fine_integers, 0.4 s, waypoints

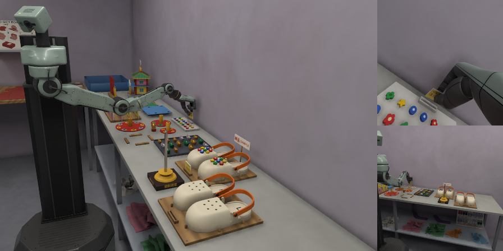R -120 869 88, -1 28 -96, -4 96 28, 0, tips 19 46 149, 22 64 150, 8 52 83, -13 49 74. Base. Camera 1675 102 667, -87 37 -33, 38 93 4
-12032,86932,8769,724,-31048,-4382,0,1944,4582,14903,2207,6415,15050,762,5217,8284,-1323,4948,7391,0,0,0

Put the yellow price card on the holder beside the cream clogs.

-10432,85986,11635,726,-31048,-4385,30,2044,5382,14603,2307,5715,14850,862,5215,7880,-1323,5048,7090,-24,0,-1
